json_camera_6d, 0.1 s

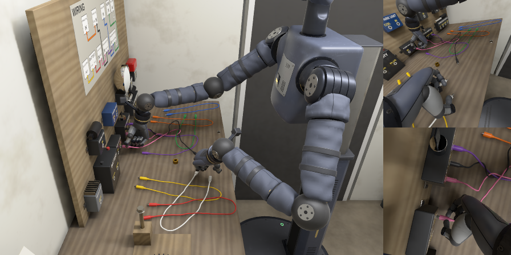R -273 90 1305, -46 87 -17, 14 26 96, 1, tips 17 34 107, 19 55 108, 6 46 62, -10 43 56, -22 42 51. L 72 157 1178, 21 68 70, 76 33 -56, 15, tips 17 -25 107, 17 -68 108, 6 -43 74, -10 -40 66, -21 -39 59. Base. Camera 781, 1 -86 -51
{"right": {"position": [-0.273, 0.090, 1.305], "rotation": [-0.877, -0.416, 0.240, 0.140, 0.257, 0.956], "gripper": 0.001, "thumb": [0.017, 0.034, 0.107], "index": [0.019, 0.055, 0.108], "middle": [0.006, 0.046, 0.062], "ring": [-0.010, 0.043, 0.056], "little": [-0.022, 0.042, 0.051]}, "left": {"position": [0.072, 0.157, 1.178], "rotation": [0.612, -0.652, 0.448, 0.761, 0.332, -0.557], "gripper": 0.015, "thumb": [0.017, -0.025, 0.107], "index": [0.017, -0.068, 0.108], "middle": [0.006, -0.043, 0.074], "ring": [-0.010, -0.040, 0.066], "little": [-0.021, -0.039, 0.059]}, "base": [0.000, 0.000, 0.000]}

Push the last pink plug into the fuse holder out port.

{"right": {"position": [-0.275, 0.089, 1.306], "rotation": [-0.876, -0.418, 0.240, 0.139, 0.258, 0.956], "gripper": 0.000, "thumb": [0.018, 0.041, 0.104], "index": [0.020, 0.049, 0.105], "middle": [0.006, 0.045, 0.062], "ring": [-0.011, 0.043, 0.056], "little": [-0.021, 0.042, 0.051]}, "left": {"position": [0.071, 0.157, 1.178], "rotation": [0.612, -0.652, 0.447, 0.761, 0.332, -0.557], "gripper": 0.015, "thumb": [0.018, -0.025, 0.107], "index": [0.017, -0.069, 0.108], "middle": [0.006, -0.044, 0.073], "ring": [-0.010, -0.040, 0.066], "little": [-0.021, -0.039, 0.060]}, "base": [0.000, 0.000, 0.001]}
